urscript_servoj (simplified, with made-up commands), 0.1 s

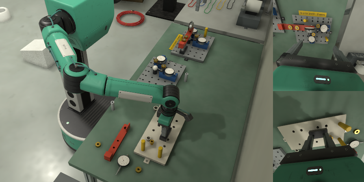R joints 92 34 -101 62 -84 82 20, 755 -312 90, 0 0 -100, 12 -99 0, 48. L joints 103 71 -85 93 95 -107 23, 551 502 273, 0 0 -100, 0 100 0, 110. Torso joints 598. Base. Camera 1019 -975 1028, -38 60 -71, 85 53 0
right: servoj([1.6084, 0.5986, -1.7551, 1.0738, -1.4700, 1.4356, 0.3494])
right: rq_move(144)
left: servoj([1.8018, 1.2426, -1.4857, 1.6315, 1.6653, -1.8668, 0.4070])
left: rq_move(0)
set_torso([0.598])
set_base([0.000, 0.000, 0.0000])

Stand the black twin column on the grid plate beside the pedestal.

right: servoj([1.6288, 0.6323, -1.7555, 1.2497, -1.4817, 1.4385, 0.4907])
right: rq_move(172)
left: servoj([1.8010, 1.2430, -1.4860, 1.6316, 1.6649, -1.8657, 0.4066])
set_base([0.000, 0.000, 0.0002])
